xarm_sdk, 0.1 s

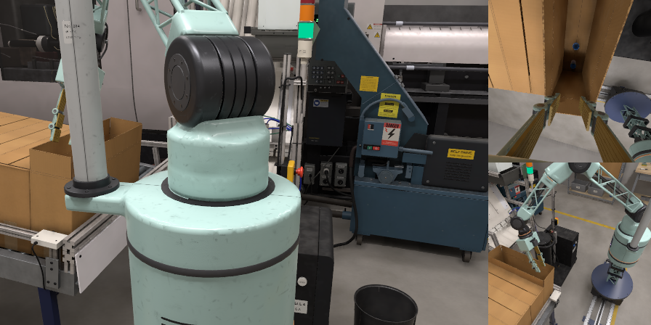R 536 625 945, -40 13 -91, -2 -99 -14, 52. Base. Camera -623 -155 1268, 94 16 -30, 17 -98 2
arm.set_servo_cartesian([536.0, 624.6, 944.6, -171.4, 23.7, 2.4])
arm.set_gripper_position(251)
base.move(0.0, 0.0, 0.0)

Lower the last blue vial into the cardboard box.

arm.set_servo_cartesian([535.8, 618.1, 994.7, -171.9, 24.5, 2.6])
